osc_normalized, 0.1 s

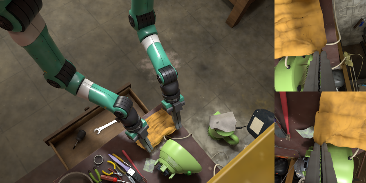R 394 -34 567, 60 11 -79, -18 98 0, 2. L 393 120 567, 61 -10 -79, 17 99 0, 2. Base. Camera 513 -270 1663, -28 29 -91, 61 79 6

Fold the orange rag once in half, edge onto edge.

[0.002, 0.004, 0.106, 0.014, -0.063, 0.006, 0.94, 0.003, -0.006, 0.104, -0.010, -0.066, 0.000, 1.00, 0.000, 0.000, 0.000]
